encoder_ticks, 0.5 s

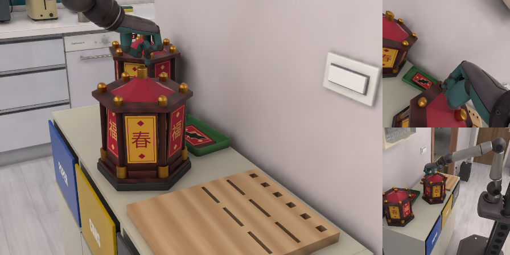R joints -18 10 -10 103 -14 16 18, 601 88 1154, 26 1 -96, 96 5 26, 0, tips 21 44 80, 18 46 124, 6 44 74, -10 40 66, -22 39 60. Torso joints 699. Base. Camera 155 -830 1450, 48 77 -42, 85 -52 2
1838,2160,1937,3219,1891,2228,2257,0,21,44,80,18,46,124,6,44,74,-10,40,66,-22,39,60,699,0,0,2048

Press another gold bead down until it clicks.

1690,2097,1861,3320,1643,2225,2541,0,22,44,81,17,49,125,6,43,75,-10,40,66,-22,39,60,699,0,0,2048
